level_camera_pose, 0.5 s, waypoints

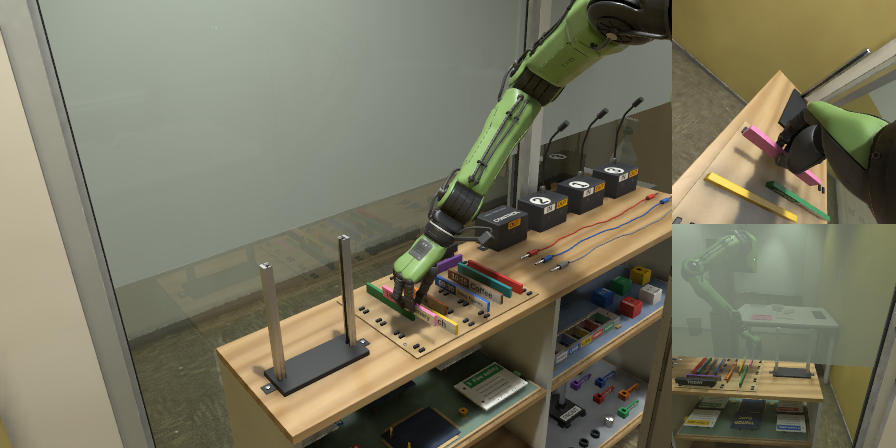R 112 628 989, -10 98 16, -83 1 -56, 3, tips 15 38 124, 24 56 125, 6 57 125, -10 42 56. Base. Camera 698, -3 41 91, 100 7 0
R528657497490598516417501444003t500500500i500500500m500500500r500500500 B500500500

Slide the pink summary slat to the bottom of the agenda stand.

R525655499488598515420499440000t501513495i498493498m500494497r500497502
